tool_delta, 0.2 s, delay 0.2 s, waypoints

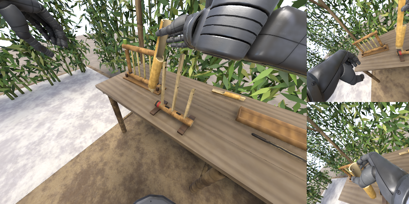R 37 54 381, -70 26 67, 68 -4 73, 32, tips 16 21 124, 23 66 126, 3 69 125, -12 58 121, -27 62 110. L -274 77 314, 6 97 25, -23 26 -94, 35, tips 15 -22 125, 21 -71 125, 4 -72 125, -13 -72 121, -28 -74 110. Base. Camera 489, -1 68 74, 100 1 0

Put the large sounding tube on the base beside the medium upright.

R500500500501499500485t504542484i497477491m501482492r500500500l500500500 L500500500500500500501t500500500r500500501l500500500 B500499500
